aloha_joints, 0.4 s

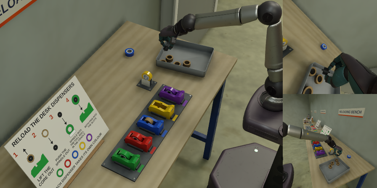R joints 15 22 24 92 -39 35 30, 626 -3 116, 3 -17 -98, 100 -6 4, 10, tips 15 29 124, 15 64 125, 7 44 65, -10 42 58, -22 41 52. Torso joints 565. Base. Camera -68 1479 1440, 34 -61 -72, -87 -49 0
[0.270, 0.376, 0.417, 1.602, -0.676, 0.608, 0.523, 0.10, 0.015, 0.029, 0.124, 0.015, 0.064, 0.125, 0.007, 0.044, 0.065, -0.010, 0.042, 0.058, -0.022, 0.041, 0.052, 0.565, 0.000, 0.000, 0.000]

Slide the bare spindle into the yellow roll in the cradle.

[0.142, 0.448, 0.441, 1.576, -0.651, 0.579, 0.703, 0.00, 0.016, 0.037, 0.122, 0.016, 0.057, 0.124, 0.007, 0.044, 0.065, -0.010, 0.042, 0.058, -0.022, 0.041, 0.052, 0.565, 0.000, 0.000, 0.000]
